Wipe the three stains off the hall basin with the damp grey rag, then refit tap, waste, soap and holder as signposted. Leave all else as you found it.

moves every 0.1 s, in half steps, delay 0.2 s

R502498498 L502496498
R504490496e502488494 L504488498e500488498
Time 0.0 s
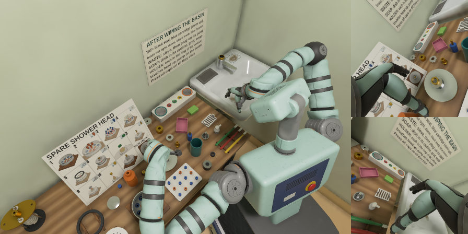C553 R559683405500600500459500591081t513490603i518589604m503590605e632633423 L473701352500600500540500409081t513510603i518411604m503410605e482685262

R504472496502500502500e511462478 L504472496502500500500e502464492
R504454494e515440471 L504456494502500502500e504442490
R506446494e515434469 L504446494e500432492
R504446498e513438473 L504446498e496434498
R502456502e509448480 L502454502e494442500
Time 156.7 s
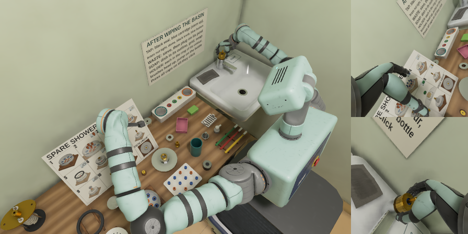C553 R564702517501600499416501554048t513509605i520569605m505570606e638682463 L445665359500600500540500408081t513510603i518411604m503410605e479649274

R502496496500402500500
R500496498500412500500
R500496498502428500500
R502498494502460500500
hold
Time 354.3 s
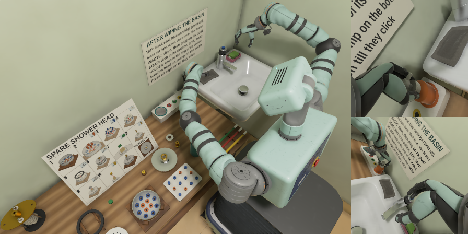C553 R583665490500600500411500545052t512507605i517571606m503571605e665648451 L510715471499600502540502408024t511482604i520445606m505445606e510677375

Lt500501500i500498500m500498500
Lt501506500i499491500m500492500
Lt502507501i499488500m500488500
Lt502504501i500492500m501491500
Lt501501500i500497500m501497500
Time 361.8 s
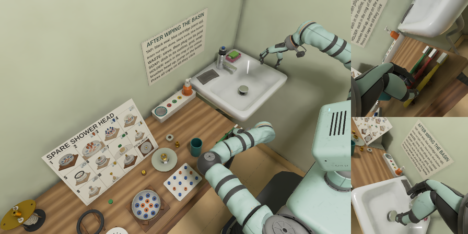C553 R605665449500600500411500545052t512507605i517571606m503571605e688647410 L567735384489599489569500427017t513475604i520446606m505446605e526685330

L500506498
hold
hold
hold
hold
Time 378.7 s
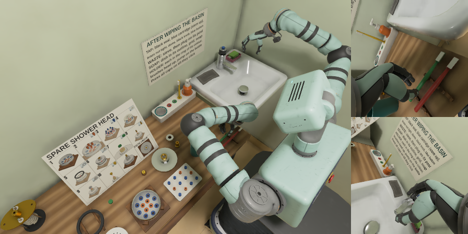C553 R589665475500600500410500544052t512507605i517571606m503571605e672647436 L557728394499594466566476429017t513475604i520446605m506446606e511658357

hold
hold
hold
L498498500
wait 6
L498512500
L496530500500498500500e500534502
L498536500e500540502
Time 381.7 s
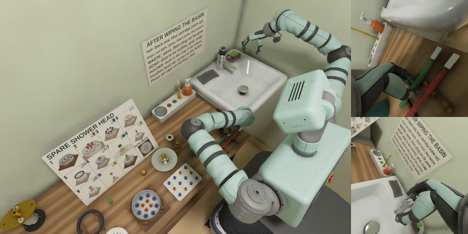C553 R589665475500600500410500544052t512507605i517571606m503571605e672647436 L556738395499594466567476430008t513472604i520450605m506451605e511666357

Lm500506497
hold
Li499505498
hold
hold
L498474498
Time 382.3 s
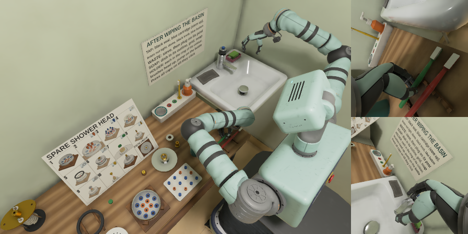C553 R589665475500600500410500544052t512507605i517571606m503571605e672647436 L556738395499594466567476430007t513471604i520451605m506452605e511666357

L496452500504498498500
L486442507514496491500
L471442515525494483500e446492462
L457448520533492477500e428514445
L449456526541490474500
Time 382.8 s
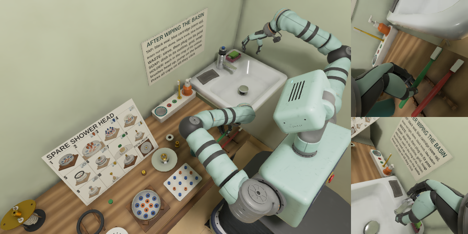C553 R589665475500600500410500544052t512507605i517571606m503571605e672647436 L554728397504596473567478429007t513471604i520451605m506452605e504661353

L445464528543488472500
L445468530543488472500
L442472536543488472500
L438474539543488474500
L434476543541490476500
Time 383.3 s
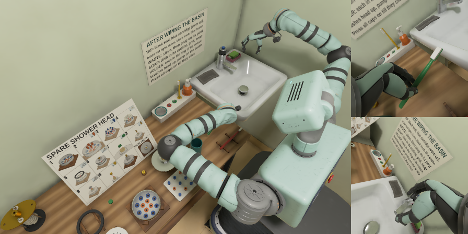C553 R589665475500600500410500544052t512507605i517571606m503571605e672648436 L541718406530595513570487429007t513471604i520451605m506452605e486671333

L432478547539490476500
L430480551537490476500
L428480555537490478500
L425482559535490478500
L427482561535490478500e508534494
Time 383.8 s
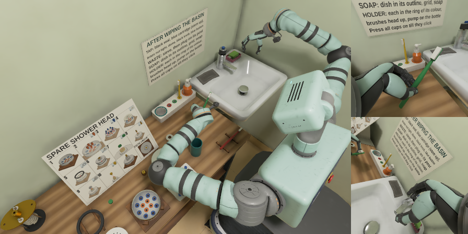C553 R589665475500600500410500544052t512507605i517571606m503571605e672648436 L522711421547574547574495433007t513471604i520451605m506452605e481684320

L427482561535490480500
L425484561533490479500
L427488561531490479500
L431490559531492479500
L444494550527492483500
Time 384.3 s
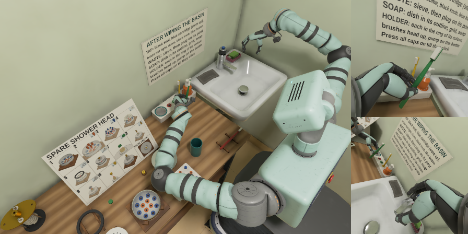C553 R589665475500600500410500545052t512507605i517571606m503571605e672647436 L502706439554546570579499439007t513471604i520451605m506452605e485692322

L458498538521494487500
L475502523512496493500
L488504509506496496500
L496502502
Lt501490497m499505499
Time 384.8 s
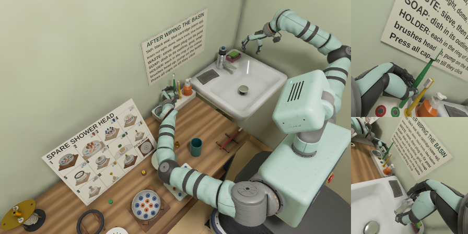C553 R589665475500600500410500545052t512507605i517571606m503571605e672647436 L490705450555526579582501442007t513471604i520451605m506452605e489693328

hold
L502498496502500500500
hold
hold
hold
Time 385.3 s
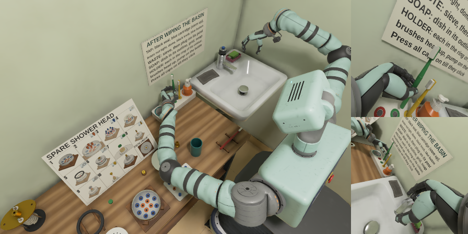C553 R589665475500600500410500545052t512507605i517571606m503571605e672647436 L490706451555524580582501443007t513471604i520451605m505452606e490695329

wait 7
L500510498496500502500
L500524498494500506500
L502528496496500506500
L500528494496500506500
L500522496
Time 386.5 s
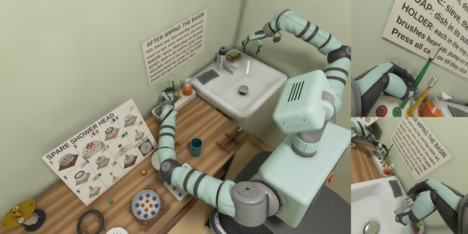C553 R589665475500600500410500545052t512507605i517571606m503571605e672647436 L489710451554528579582502443007t513471604i520451605m505452606e490696329

L502516496
hold
hold
hold
hold
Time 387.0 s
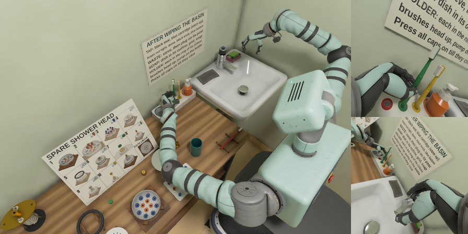C553 R589665475500600500410500544052t512507605i517571606m503571605e672647436 L489715451554530579582502443007t513471604i520451605m505452606e491697330

hold
Lm500505497
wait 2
L502508496
L502520496
L500524496
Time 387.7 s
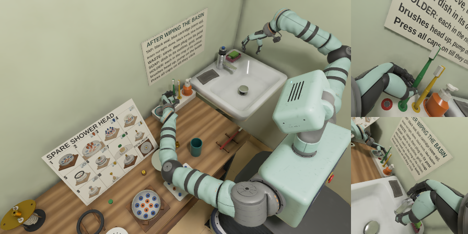C553 R589665475500600500410500544052t512507605i517571606m503571605e672647436 L489716451554530579582502443007t513471604i520451605m505452605e491697330

L500524496
L502520496
L502512496
hold
hold
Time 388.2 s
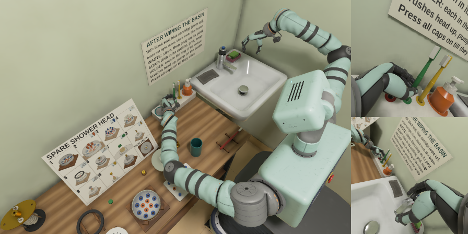C553 R589665475500600500410500544052t512507605i517571606m503571605e672647436 L489723451554530579582502443007t513471604i520451605m505452605e494700330

hold
Lt500495499i500502500m500503499
Lt501500500i500501500m500501500
Lt500501500i500499500m500499500
Lt500501500i500498500m500498500
Lt500502500i500497500m500497500
Lt500502500i500497500m500497500
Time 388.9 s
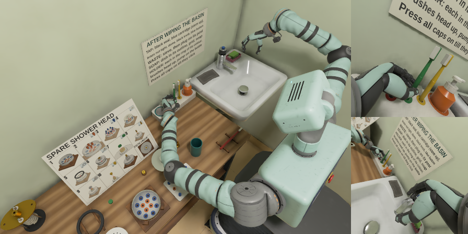C553 R589665475500600500410500545052t512507605i517571606m503571605e672647436 L489723451554530579582502443010t513473605i520450605m505451606e494700330

Lt500505500i500494500m500492500
hold
Li500496500
Lt500502500
hold
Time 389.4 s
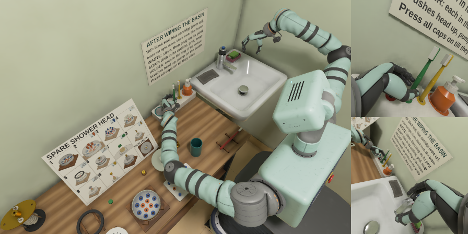C553 R589665475500600500410500544052t512507605i517571606m503571605e672647436 L489723451553530579582502443022t513478605i520444605m505443606e494700330

hold
hold
hold
L495480480t500498500m500501500
L488464461498500502500t501493499i500502500m500503499
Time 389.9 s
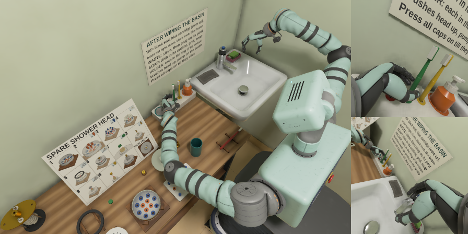C553 R589665475500600500410500544052t512507605i517571606m503571605e672647436 L489723451553530579582502443024t513479605i520443605m505442606e494700330

L498456444490504508500t500497500m500503500e456464452
L517456433479506511500t500497500m500502500e450448446
L541466430471508517500t500494498i500503499m500503499e456444450
L561480431465510520500t500501500i500501500m500501500e466442464
L571488437463510522500e475440481
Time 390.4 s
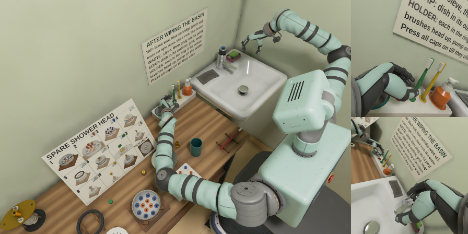C553 R589665475500600500410500544052t512507605i517571606m503571605e672647436 L490714438553542574581502441017t513475604i520445605m505445605e483692317

L575494441463512524500e484442497
L578502445461512524500e491446512
L580504449461512522500e499448528
L582506452461512522500e506452538
L582508454461510522500e514454549
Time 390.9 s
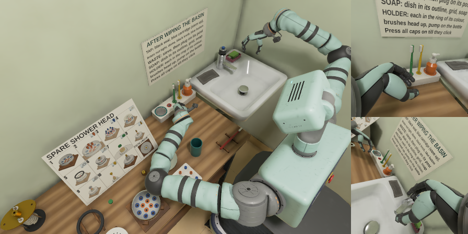C553 R589665475500600500410500545052t512507605i517571606m503571605e672647436 L510714421545574549576498435017t513475604i520445605m505446605e479678316

L582508454461510522500e521452559
L584508454461510524500
L584508454461510524500
L582510454461512522500
L584512454461512522500
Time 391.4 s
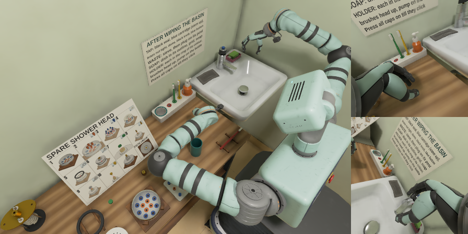C553 R589665475500600500410500545052t512507605i517571606m503571605e672647436 L531718408529594516571490430017t513476604i520446605m505446605e485665332

L584514454463510524500
L582516454463508522500
L576518457465508520500
L562518465471508517500
L545518472479506513500
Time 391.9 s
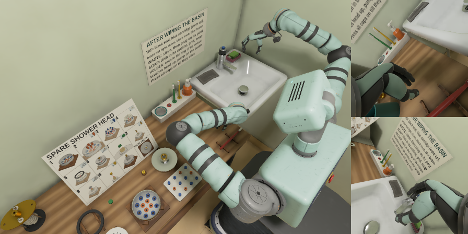C553 R589665475500600500410500545052t512507605i517571606m503571605e672647436 L553723394508598480568480429017t513476604i520446605m505446605e506653353

L525518483488504507500
L510514490494502502500
L504506494498500500500
hold
hold
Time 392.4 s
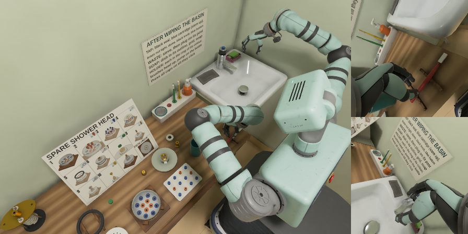C553 R589665475500600500410500544052t512507605i517571606m503571605e672647436 L561728389499594466567476430017t513476604i520446605m505446605e515652358

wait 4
L500498498
L498498498
L498498498
hold
L500498498
hold
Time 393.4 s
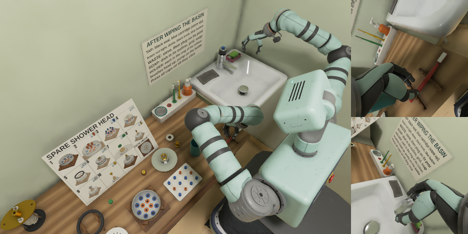C553 R589665475500600500410500545052t512507605i517571606m503571605e672647436 L561728389499594466567476430017t513476604i520446605m505446605e515653358

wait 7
L500514498
L500530498
L500534498e502538506
L500532498e498538504
L500524496
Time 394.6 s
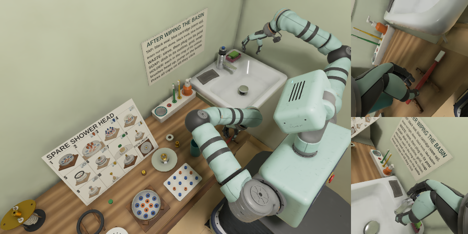C553 R589665475500600500410500544052t512507605i517571606m503571605e672647436 L562734390499594466567476430017t513476604i520446605m505446605e515657359

L500514496
L500506498
L500500498
hold
hold
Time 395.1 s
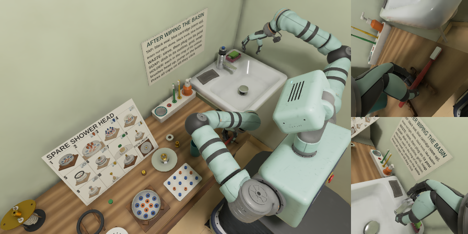C553 R589665475500600500410500545052t512507605i517571606m503571605e672648436 L562738389499594466567476430017t513476604i520446605m505446605e515661360

Lt500495500i500505500m500505500
hold
Li500505500m500505500
Lt500496500i500505500m500506500
Lt500499500i500501500m500501500
Lt500495498i500502499m500502498
Lt501490497i499503498m500503497
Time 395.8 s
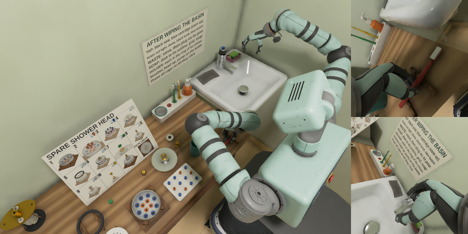C553 R589665475500600500410500544052t512507605i517571606m503571605e672648436 L561738390499594466567476430009t513472605i520451606m505451606e515661360

Lt501488496i499505498m500505497
hold
hold
L498474498i499506498
L494452500502500498500
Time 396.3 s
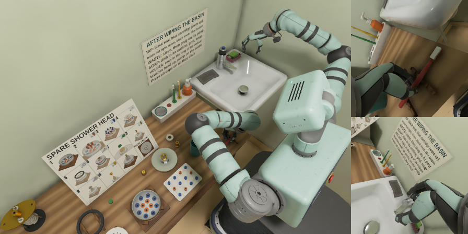C553 R589665475500600500410500545052t512507605i517571606m503571605e672648436 L562738389499594466567476430007t513470604i520450605m506451605e515661360

L476440509506498496500
L453434520512496493500
L433440529519496489500e430492449
L420450537523494485500e421514438
L416458538527494483500e425526435
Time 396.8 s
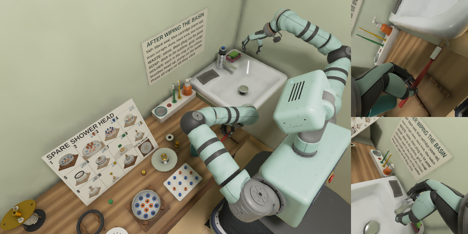C553 R589665475500600500410500544052t512507605i517571606m503571605e672647436 L554725393504596473567478429007t513470604i520451605m506451605e504653352

L416466540529492481500
L422472541531492479500
L424474541533490479500
L428476541535490480500
L430480541537490478500
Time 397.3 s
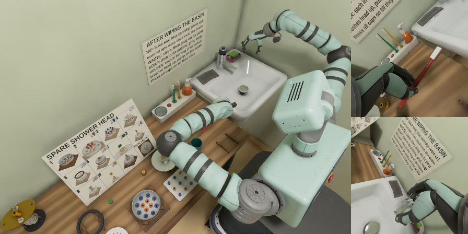C553 R589665475500600500410500544052t512507605i517571606m503571605e672648436 L532715406523597500569484429007t513470604i520451605m506451605e486662333

L430482541537490476500
L432484541537490476500
L434484543539490476500
L436486541539490476500
L436488541539490476500
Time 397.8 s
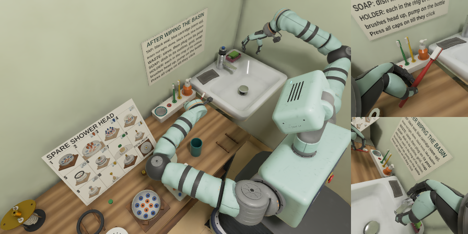C553 R589665475500600500410500544052t512507605i517571606m503571605e672648436 L513710420542584534573492432007t513470604i520451605m506451605e480674320

L438488543539488476500
L440488543539488476500
L438490543539490476500
L440494543539490476500e519542515
L444496542537490476500e521534523
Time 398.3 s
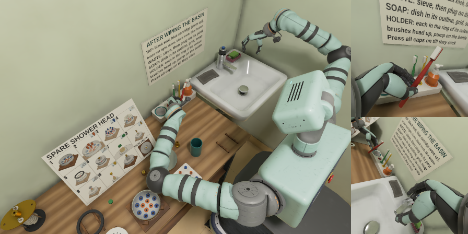C553 R589665475500600500410500545052t512507605i517571606m503571605e672648436 L496706433553556564578498437007t513470604i520451605m506451605e481687317

L457498532531492479500e521526527
L469500525523492485500e517518525
L483502515514494491500e513510521
L492506508508498494500e509508514
Le506504510
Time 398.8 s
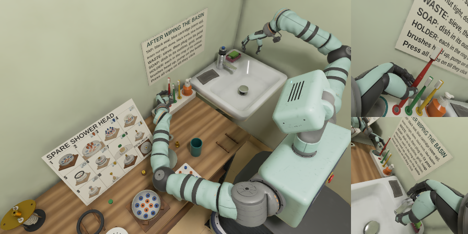C553 R589665475500600500410500545052t512507605i517571606m503571605e672647436 L483705443555527579582500443007t513470604i520451605m506451605e485693321

hold
hold
hold
hold
L504496496
L506496496
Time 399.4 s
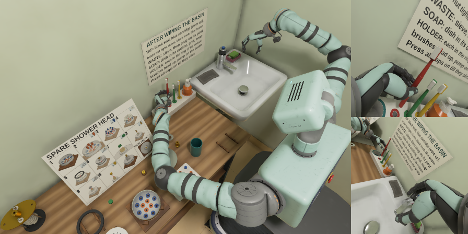C553 R589665475500600500410500545052t512507605i517571606m503571605e672647436 L482706444555524580582500443007t513470604i520451605m506451605e486694322

hold
hold
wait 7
L502512496
L500528494498500500500
L500532494
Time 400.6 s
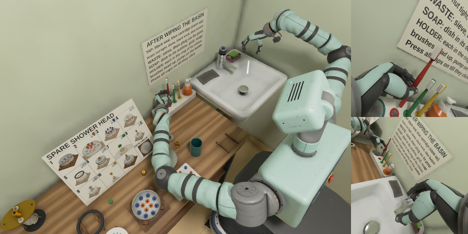C553 R589665475500600500410500544052t512507605i517571606m503571605e672647436 L482706444555524580582500443007t513470604i520451605m506451605e486695322

L500528496
L502522496
L502514496
L502506496
hold
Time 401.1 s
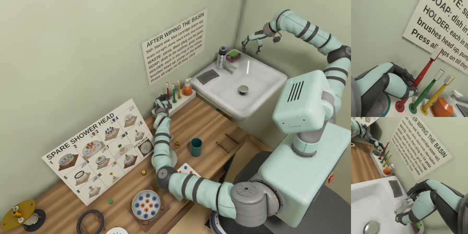C553 R589665475500600500410500544052t512507605i517571606m503571605e672647436 L482714443555525580582500443007t513470604i520451605m506451605e487696323

hold
hold
L502508496
L502520496
L502524496
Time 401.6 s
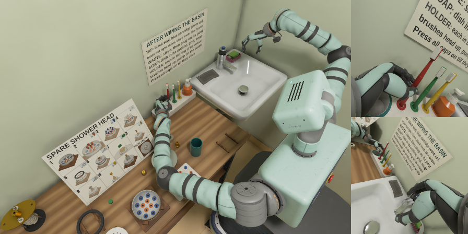C553 R589665475500600500410500545052t512507605i517571606m503571605e672647436 L482717443555525580582500443007t513470604i520451605m506451605e487697323

L502524496
L502516496
L502510496
Lt502490497m499504499
hold
